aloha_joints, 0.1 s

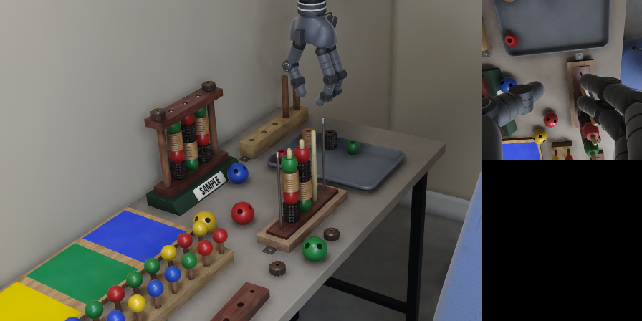R joints 136 37 -124 116 -71 30 -15, 670 -203 240, 0 2 -100, -100 2 0, 42, tips 0 -33 177, 15 31 178, -15 32 178. Torso joints 519. Base. Camera -247 945 840, 63 -62 -46, -73 -68 -7
[2.377, 0.647, -2.159, 2.032, -1.231, 0.529, -0.263, 0.28, 0.000, -0.033, 0.177, 0.015, 0.031, 0.178, -0.015, 0.032, 0.178, 0.519, 0.000, 0.000, 0.000]

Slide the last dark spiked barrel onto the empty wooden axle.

[2.347, 0.683, -2.209, 2.002, -1.228, 0.476, -0.288, 0.28, 0.000, -0.033, 0.177, 0.015, 0.031, 0.177, -0.015, 0.032, 0.178, 0.520, 0.000, 0.000, 0.000]
